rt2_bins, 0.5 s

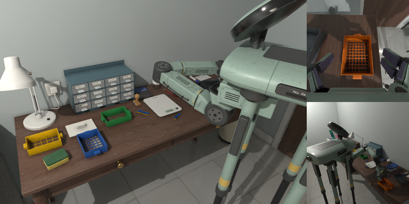R 296 -483 93, -25 -57 -78, -92 40 0, 120. Base. Camera 22 849 770, 47 -71 -53, -82 -57 3

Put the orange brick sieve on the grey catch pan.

0 128 124 111 127 128 128 0 128 128 128
